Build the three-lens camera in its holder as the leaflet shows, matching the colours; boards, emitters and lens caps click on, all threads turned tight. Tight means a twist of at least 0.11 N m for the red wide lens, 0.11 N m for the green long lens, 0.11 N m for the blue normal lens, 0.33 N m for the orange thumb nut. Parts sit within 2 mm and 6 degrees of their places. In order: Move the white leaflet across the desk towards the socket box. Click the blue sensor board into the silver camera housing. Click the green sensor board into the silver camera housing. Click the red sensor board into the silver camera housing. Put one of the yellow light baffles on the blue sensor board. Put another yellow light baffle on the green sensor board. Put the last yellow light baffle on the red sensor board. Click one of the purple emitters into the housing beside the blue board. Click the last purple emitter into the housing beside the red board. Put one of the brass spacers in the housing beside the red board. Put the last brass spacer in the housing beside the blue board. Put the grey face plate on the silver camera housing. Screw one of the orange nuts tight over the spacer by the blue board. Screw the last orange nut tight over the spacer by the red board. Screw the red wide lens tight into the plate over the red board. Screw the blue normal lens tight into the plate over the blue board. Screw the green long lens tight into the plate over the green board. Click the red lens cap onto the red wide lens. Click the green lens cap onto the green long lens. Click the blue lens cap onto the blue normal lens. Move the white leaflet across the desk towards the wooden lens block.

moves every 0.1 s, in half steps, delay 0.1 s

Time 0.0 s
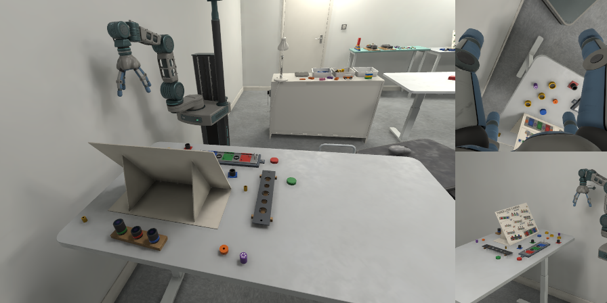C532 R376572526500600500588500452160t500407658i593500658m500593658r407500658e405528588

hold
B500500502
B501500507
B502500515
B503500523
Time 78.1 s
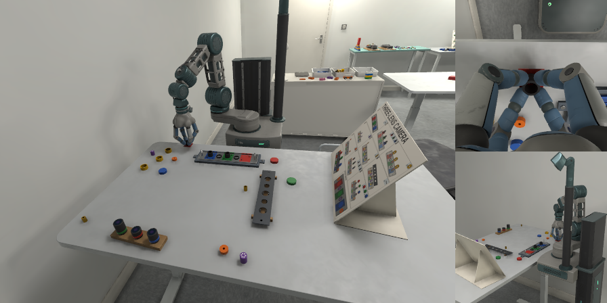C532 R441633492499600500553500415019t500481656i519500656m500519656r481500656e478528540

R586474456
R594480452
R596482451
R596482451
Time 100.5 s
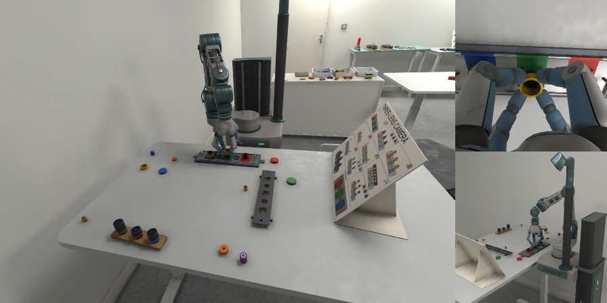C532 R490634462499600500554501416027t500477656i523500656m500523657r477500656e477528521

R500506500498536499500
R502504501500534500500
R500502500500534500500
R500502500500532500500
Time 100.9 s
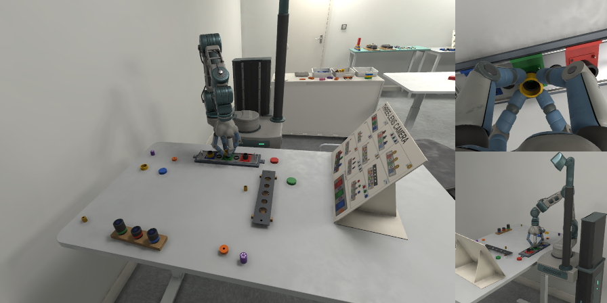C532 R490635462499600500530500405027t500477656i523500656m500523657r477500656e478529520

R500500500501520498500
hold
hold
hold
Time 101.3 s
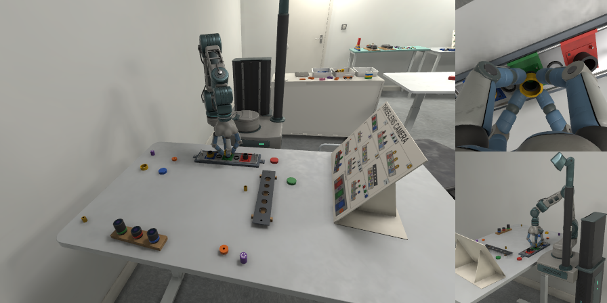C532 R490635462500600500518500402027t500477656i523500656m500523657r477500656e478529520

R500512500
R499522502
R500522500
R500514500
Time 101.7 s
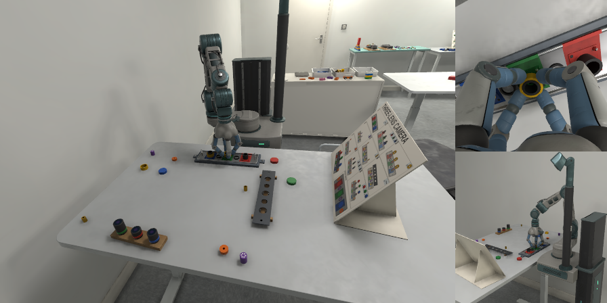C532 R490638462500600500518500402027t500477656i523500656m500523657r477500656e478529519

R500506500
R500502500
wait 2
R500500500t500506497i490500495m500489495r510500495
Rt500501500i499500500m500501500r499500500
R500498500t500498500i502500500m500502500r498500500
R500494500t500496500i504500500m500504500r496500500
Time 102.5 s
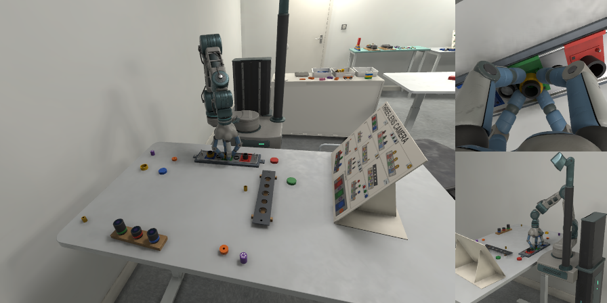C532 R490639462500600500518500402030t500476657i524500657m500525657r475500656e478529518

R500480500t500493500i507500500m500507500r493500500
R497464501t500492500i508500500r493500500
R481450499t500495501i505500501r495500501
R458442496499496502500
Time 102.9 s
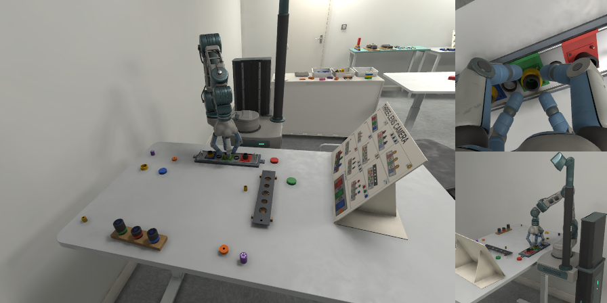C532 R490634463500600500518500402044t500468657i531500657m500531657r469500657e477528521

R432450491502492501500
R413466490502490501500
R400488491502490501500
R397502492499488502500
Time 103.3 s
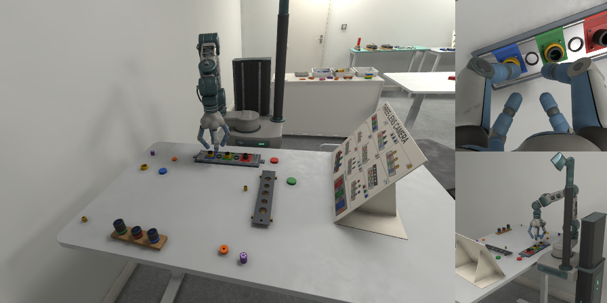C532 R474624461500600500524500403046t500467658i533500658m500532657r467500657e476528526

R396508489499488502500
R396510489499488502500
R396512489499488502500
R398512490499490502500
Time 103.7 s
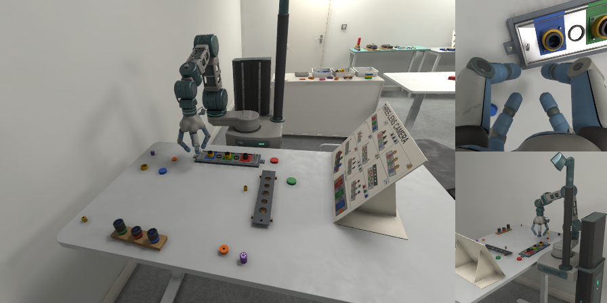C532 R450626458501600500534500406046t500467658i533500658m500532657r467500657e472529519

R398510490499490502500e461520469
R396510489499488502500
R397512492499488502500
R397512487499488502500
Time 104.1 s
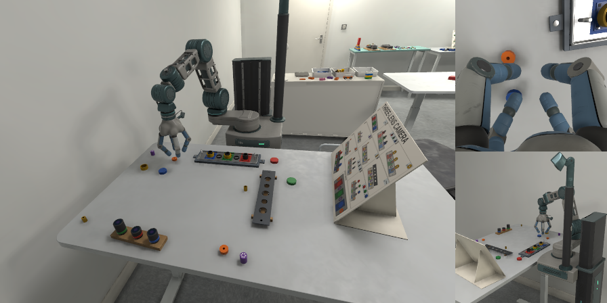C532 R430628457501600500541500409046t500467658i533500658m500532657r467500657e465533514

R398512485499488502500
R399510488499488502500
R406510491499490502500
R415510491499490502500
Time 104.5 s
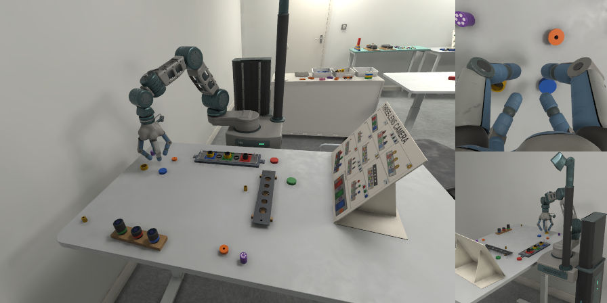C532 R409630454501600500549500413046t500467658i533500658m500532657r467500657e454538506

R430508490501492503500
R446506490500494504500
R464506494498496504500
R477502497
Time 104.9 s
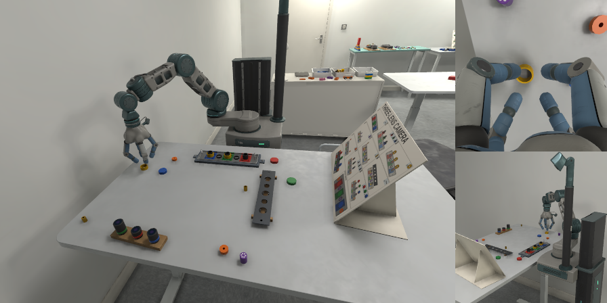C532 R395632452500600500553500415046t500467658i533500658m500532657r467500657e445544500

R490502498
hold
R500500500500500500500
hold
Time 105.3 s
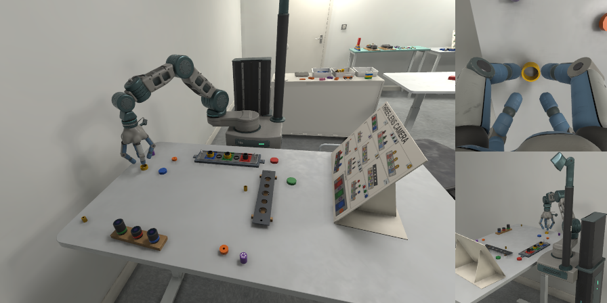C532 R393632452500600500554500416046t500467658i533500658m500532657r467500657e443545499

hold
hold
R502516501
R500532500
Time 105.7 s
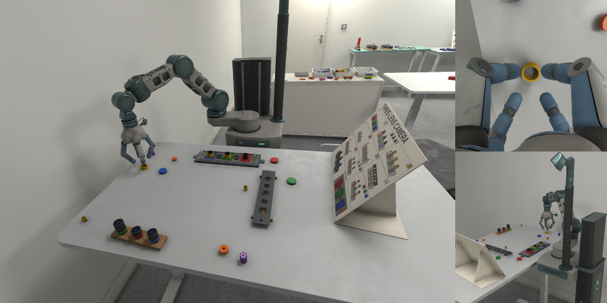C532 R393632452500600500554500416046t500467658i533500658m500532657r467500657e443545499

R500542500
R500542500e490518498
R502532501
R499520502
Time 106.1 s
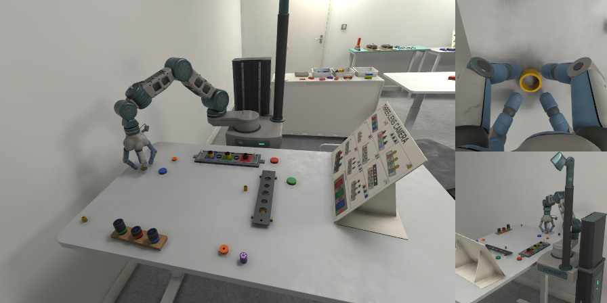C532 R393641452500600500554500416046t500467658i533500658m500532657r467500657e442548498

hold
R500502500
hold
hold
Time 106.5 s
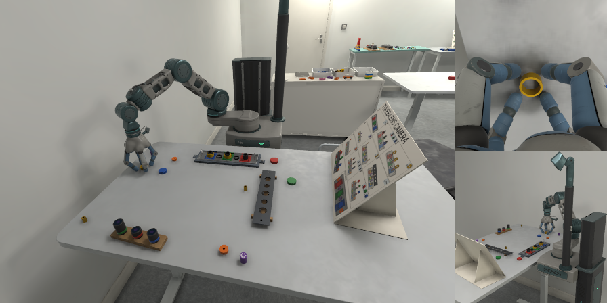C532 R393643452500600500554500416046t500467658i533500658m500532657r467500657e441549498

Rt500506500i494500500m500495500r506500500
Rt500502499i498500499m500499499r502500499
Rt500507498i490500497m500491498r510500497
Rt500505500i495500500m500496500r505500500
Rt500503501i497500501m500498501r503500501
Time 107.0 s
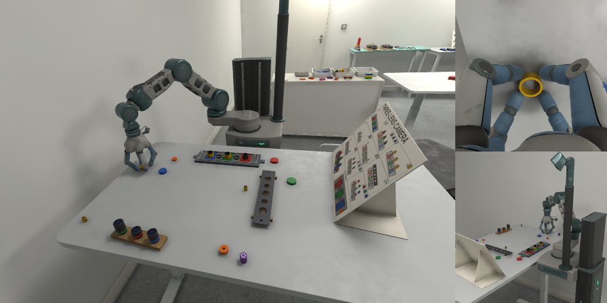C532 R393642452500600500554500416039t500471657i528500657m500529656r471500656e441549498

Rt500503501i501500501m500498501r498500501
Rt500503500i503500500m500497501r497500500
Rm500496500r497500500
Rt500504498i494500498m500495498r506500498
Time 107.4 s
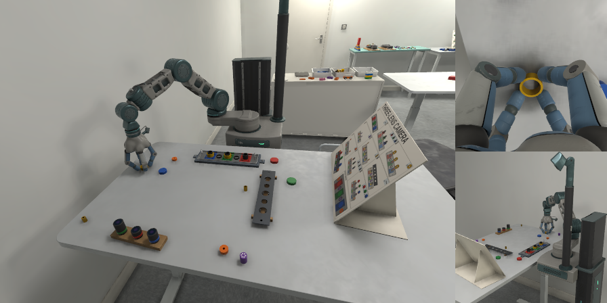C532 R393642452500600500554500416030t500476658i527500657m500525658r472500657e441549498

Rt500509495i484500494m500487493r516500494
Rt500514493i477500490m500479489r523500490
Rt500514493m500478488
R500496500t500513494m500479489
R500480500
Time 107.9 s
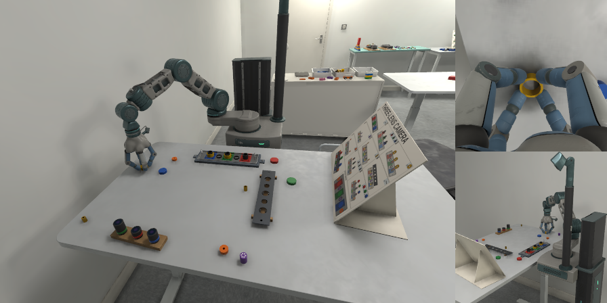C532 R393642452500600500554500416027t500478656i523500656m500524657r477500656e441549498

R506464500
R537462500500498500500
R571468501
R596476503500498500500
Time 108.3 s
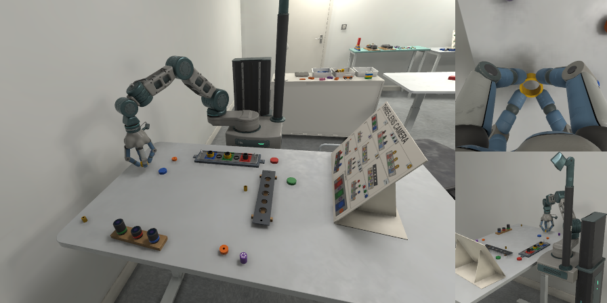C532 R396637452500600500554500416027t500478656i523500656m500524657r477500656e444546500

R606486505500496500500
R611490505501496498500
R611490503501496498500
R613490504501496498500
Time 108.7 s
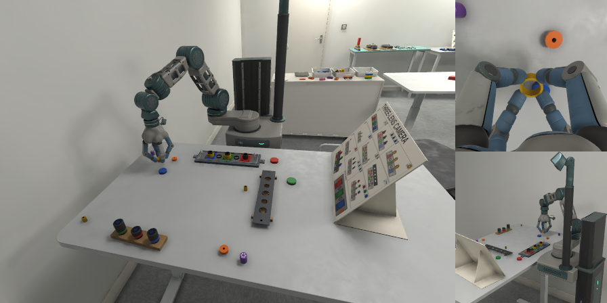C532 R417633453499600499556500417027t500478656i523500656m500524656r477500656e457537506

R613492504501496498500
R613492504
R611490503501496498500
R613490504
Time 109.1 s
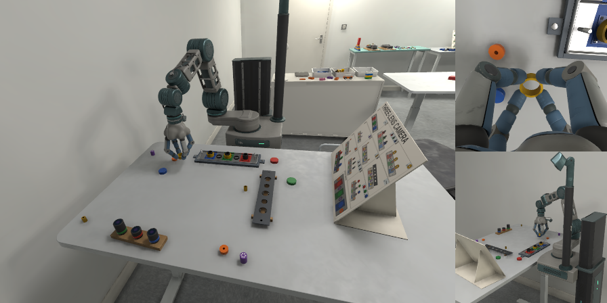C532 R444631455499600499558500419027t500478656i523500656m500524656r477500656e470531515

R613490504501496498500
R611492503501496498500
R612492501502496496500
R614492502502496496500
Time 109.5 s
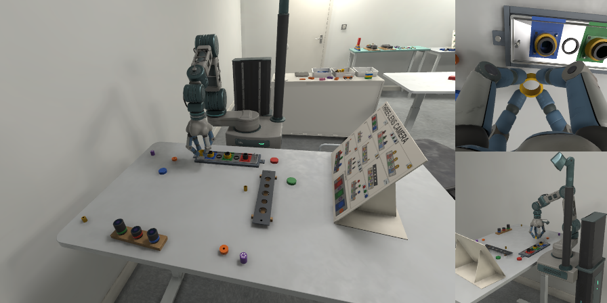C532 R465629456499600499560500420027t500478656i523500656m500524656r477500656e475529519

R613490504501496498500e516502504
R613490504501496498500
R612490506501496498500
R608492502501496498500
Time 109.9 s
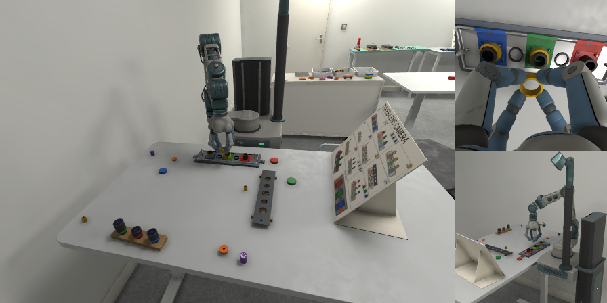C532 R489627457499600499562500422027t500478656i523500656m500524656r477500656e478528520

R597496501501496498500
R570512503
R541530500501498498500
R515534500
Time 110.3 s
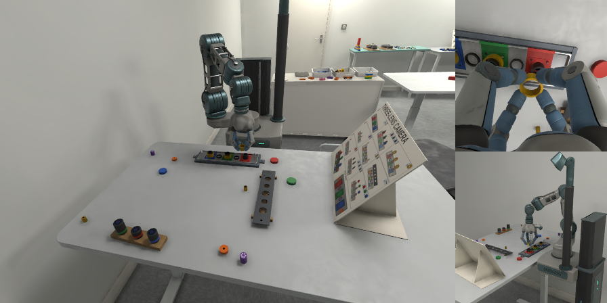C532 R509627457499600500564500423027t500478656i523500656m500524656r477500656e480529515

R504524500
R500512500
hold
hold
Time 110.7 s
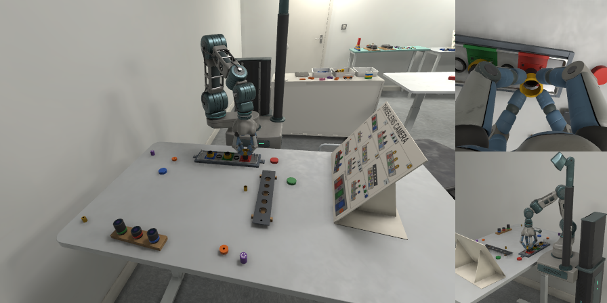C532 R511632458499600500564500423027t500478656i523500656m500524656r477500656e482529511

hold
R500502500
R499506502500502500500
R499508502500514500500
R500506500500528500500t500512495i480500490
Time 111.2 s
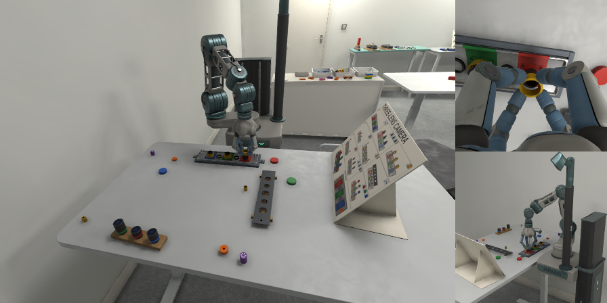C532 R511633458500600500563500422027t500478656i523500656m500524656r477500656e482529511

R500506500500534500500
R500506500500536500500
R500506500500536500500
R500504500500534500500
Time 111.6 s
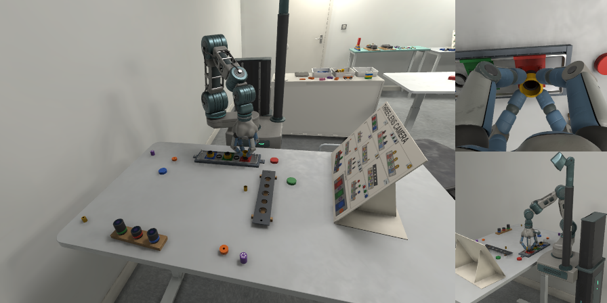C532 R511634458500600500545500411027t500478657i523500656m500524656r477500656e483529511

R500502500500534500500
R500500500500532500500
R500500500500520500500
hold
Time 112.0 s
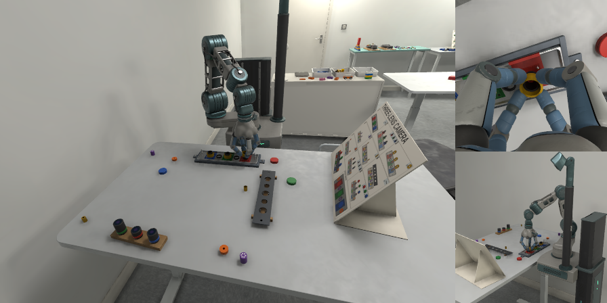C532 R511635458499600500519500402027t500478657i523500656m500524656r477500656e483530510

hold
R500512500e506506500
R500522500
R500522500
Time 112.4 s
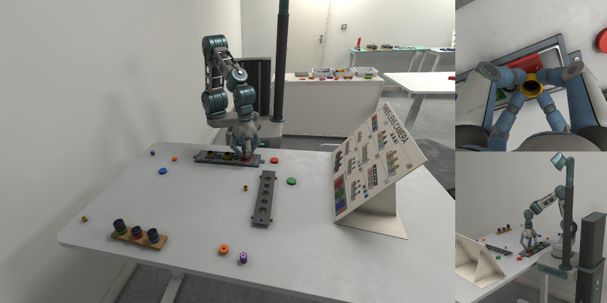C532 R511636458499600500518500402027t500478657i523500656m500524656r477500656e484530510

R500514500
R500508500
hold
hold
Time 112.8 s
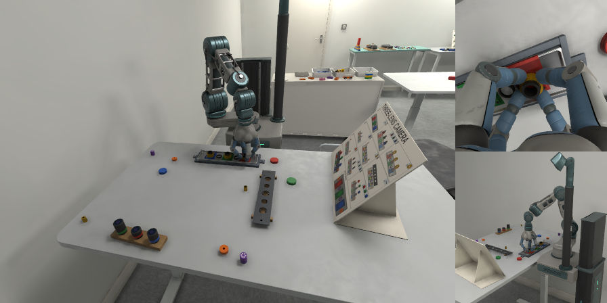C532 R511639458500600500518500402027t500478657i523500656m500524656r477500656e485531509

R500500500t500506498i490500496m500489495r510500496
Rt500501500i499500500m500501500r499500500
R499498502t500498500i502500500m500502500r498500500
R500494500t500496500i504500500m500504500r496500500
R500480500t500492500i508500500m500507500r493500500
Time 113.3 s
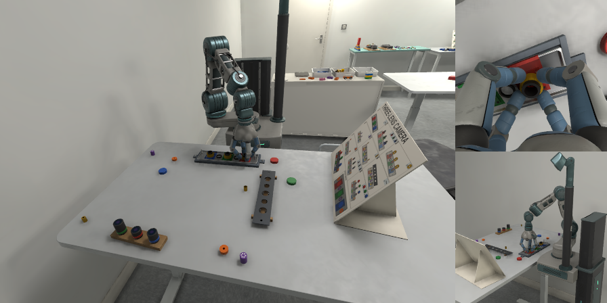C532 R511639458499600500518500402031t500476657i525500657m500526657r474500656e484531509

R496464500t500492500i508500500m500507500r492500500
R471454507i505500501m500504501r496500501
R443454511500498500500r498500501
R417464517500494500500i501500501
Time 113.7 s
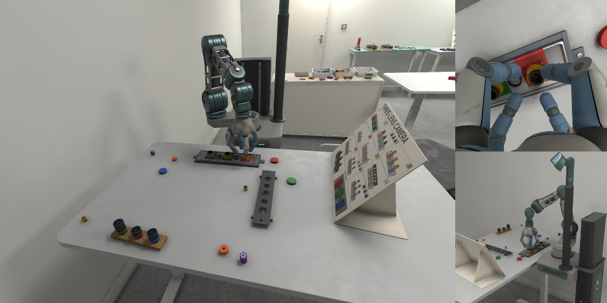C532 R507631458500600500518500402046t500467657i532500657m500533657r467500657e482530514

R401478519500494500500
R394486521500494500500
R393488523502494501500
R392492524501494503500
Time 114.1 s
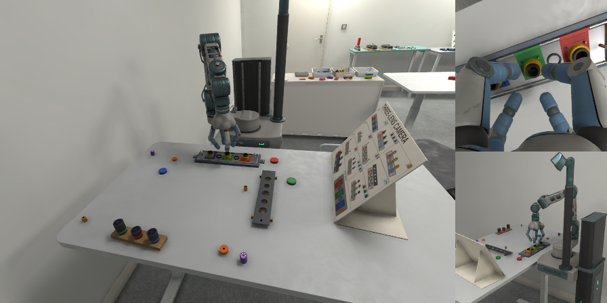C532 R486626463501600500523499403046t500467657i533500658m500533658r467500657e477528525

R392496524501494503500
R393500523501494503500
R393504523499494502500
R393506523499492502500
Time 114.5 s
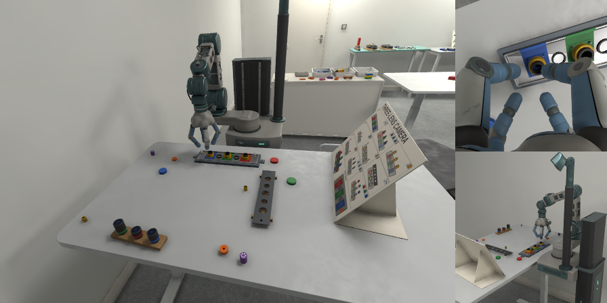C532 R463625468500600500528500404046t500467657i533500658m500533658r467500657e476528531

R391506522499494502500
R391506522501494503500
R393506523501494503500
R393508523499494502500
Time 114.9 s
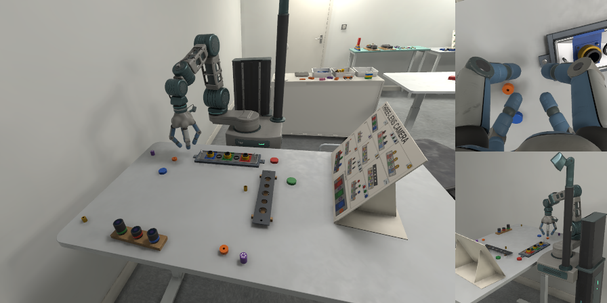C532 R437627473500600500533500406046t500467657i533500658m500533658r467500657e471529528

R391508522499494502500e455518483
R392508520501494503500
R396506521501494503500
R399506519499494502500
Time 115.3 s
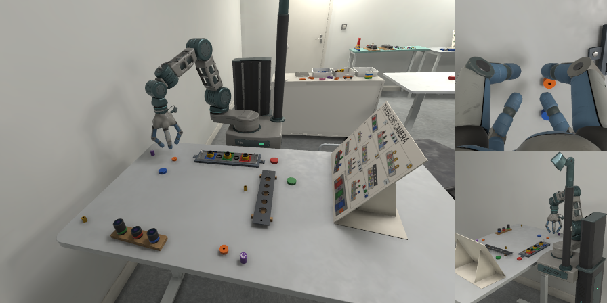C532 R417628478501600500537500407046t500467657i533500658m500533658r467500657e464532525

R405506519499494502500
R421506517499496502500
R440504509501496503500
R459502505
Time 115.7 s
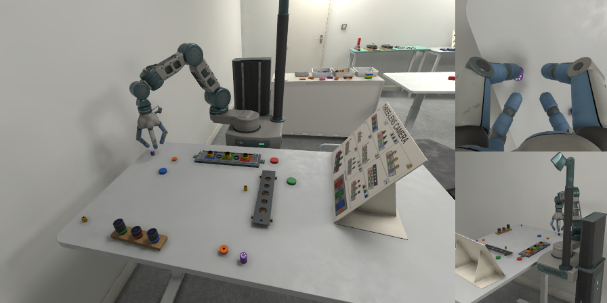C532 R398629482501600500541500409046t500467657i533500658m500533658r467500657e453536522

R475502503
R488502502499500502500
hold
hold
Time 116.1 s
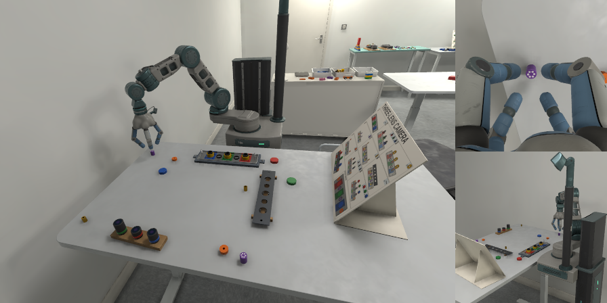C532 R394630482500600500542500409046t500467657i533500658m500533658r467500657e449538520

hold
R500516500
R500534500
R501546498
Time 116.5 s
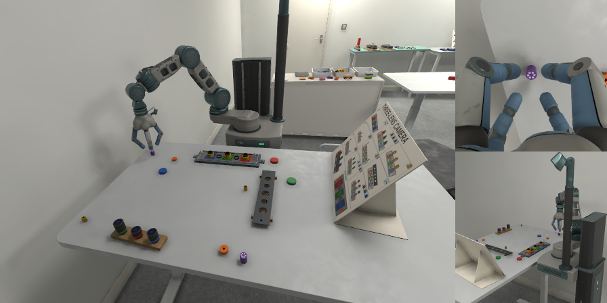C532 R394632482500600500542500409046t500467657i533500658m500533658r467500657e449539520

R501546498
R502536501
R502522501
R500508500
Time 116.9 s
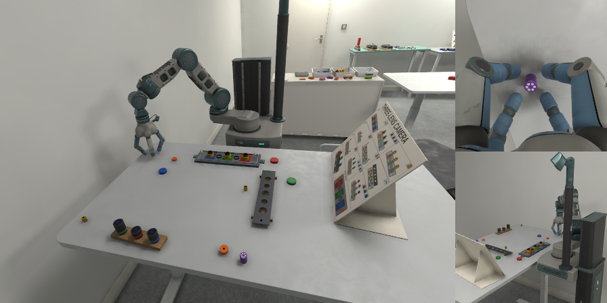C532 R394641482500600500542500409046t500467657i533500658m500533658r467500657e446541518

hold
R500500500
hold
Rt500505500i494500500m500494500r506500500
Rt500511500i487500500m500488500r512500500
Rt500511500i487500500m500487500r512500500
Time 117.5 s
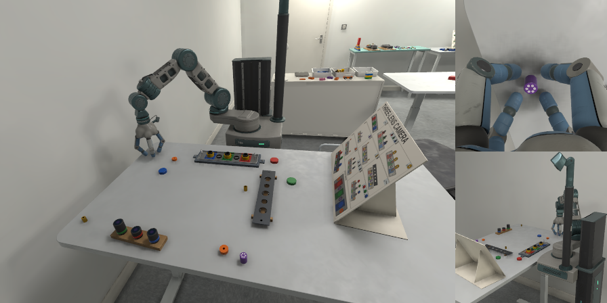C532 R394641482500600500542500409041t500470657i530500658m500530658r470500657e446541518

Rt500511500i487500500m500487500r512500500
Rt500502499i496500498m500496498r504500498
Rt500508496i486500493m500487493r513500494
Rt500503499i494500498m500494498r505500498
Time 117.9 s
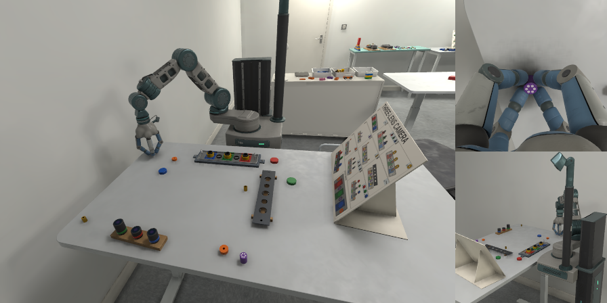C532 R394641482500600500542500409019t500480657i518500657m500518657r481500657e446541518

Rt500509496i484500493m500485493r515500493
Rt500516492i475500485m500475486r525500486
Rt500518490i471500482m500472482r528500483
R500498500t500517491e501506507
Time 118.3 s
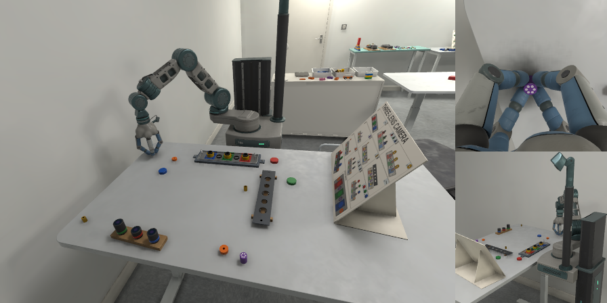C532 R394641482500600500542500409014t500483656i516500657m500515656r483500656e446541518

R500484500
R504468500
R527460492500498500500
R554460486
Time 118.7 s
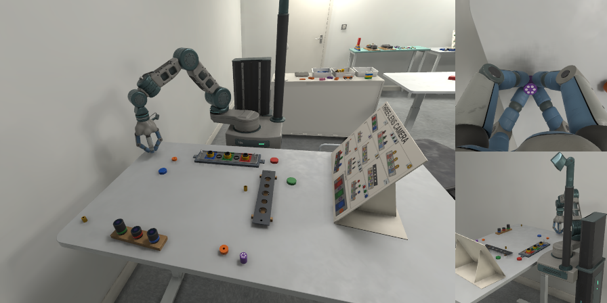C532 R395637482500600500542500409013t500483656i516500657m500515656r483500656e447541519

R580468484500496500500
R595478481500496500500
R599484481501496498500
R600484479501496498500
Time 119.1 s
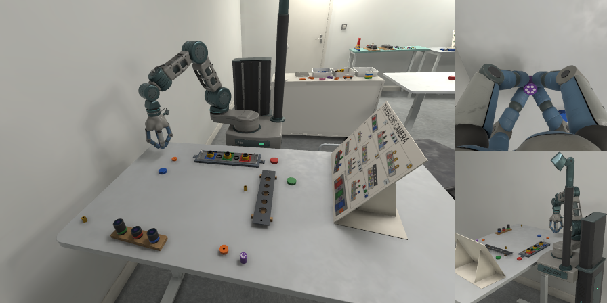C532 R412631478499600500544501410013t500483656i516500657m500515656r483500656e458534523

R598484478501494498500
R600484479
R600484479499496497500
R600482479499496497500
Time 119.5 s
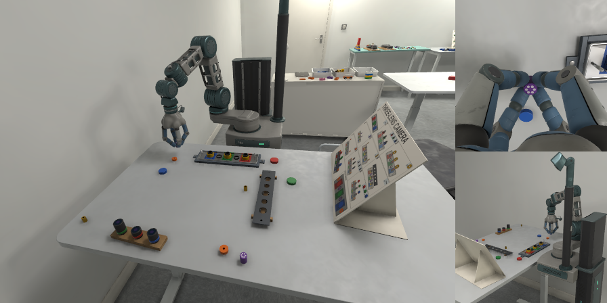C532 R433627474499600500547501412013t500483656i516500657m500515656r483500656e469530527

R600482479501496498500
R601484477501494498500
R601488477501494498500
R598492478501496498500
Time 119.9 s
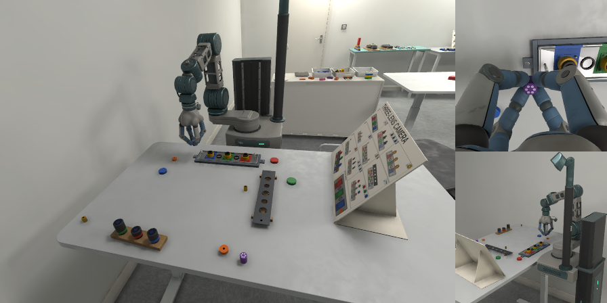C532 R457623469499600500550501414013t500483656i516500657m500515656r483500656e476528532

R591502479501496498500
R581512482
R566520487499496497500
R550520489
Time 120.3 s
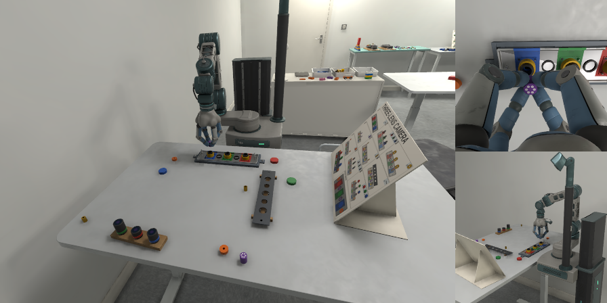C532 R473625466499600500552501415013t500483656i516500657m500515656r483500656e476528531

R534514492
R519508495e508502490
R510504498
hold
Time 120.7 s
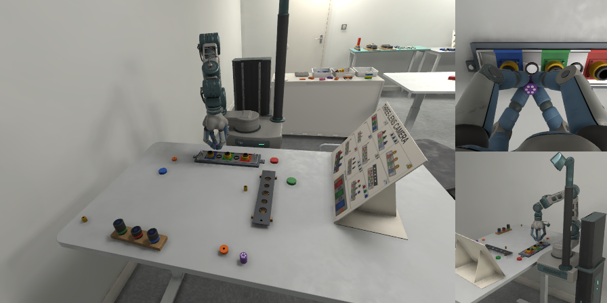C532 R480628464499600500553500415013t500483656i516500657m500515656r483500656e477528528

hold
R498500499
hold
hold
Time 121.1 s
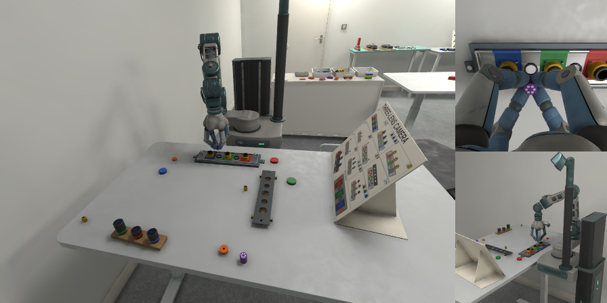C532 R480628465500600500553500415013t500483656i516500657m500515656r483500656e477528528

R500520500
R500538500
R502542501
R502536501
